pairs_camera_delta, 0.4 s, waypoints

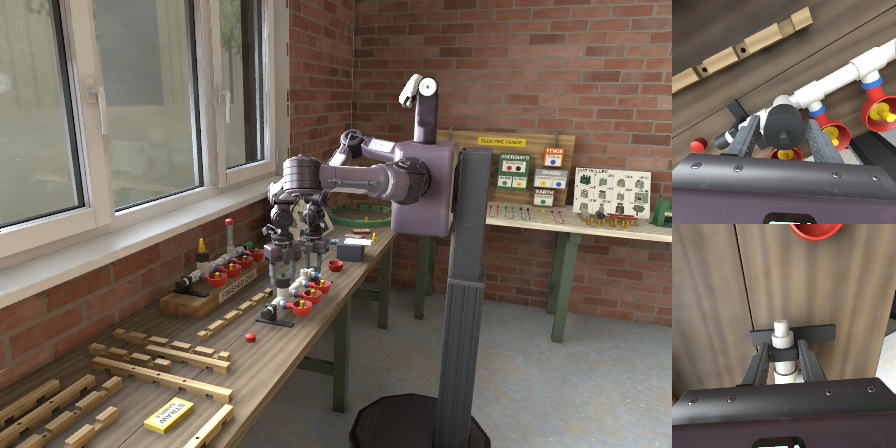R -87 171 1781, -2 96 27, 95 10 -30, 34. L -172 180 1519, -2 96 27, 81 -15 57, 57. Base. Camera 692, 2 -96 -27

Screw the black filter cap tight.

R: position x=+0 y=-1 z=-1 rotation rx=-0.1 ry=+0.4 rz=+0.3 grip=-34 | L: position x=+0 y=+0 z=+0 rotation rx=+0.8 ry=-51.8 rz=-14.1 | base forward=+0 left=+1 turn_left=+0.0
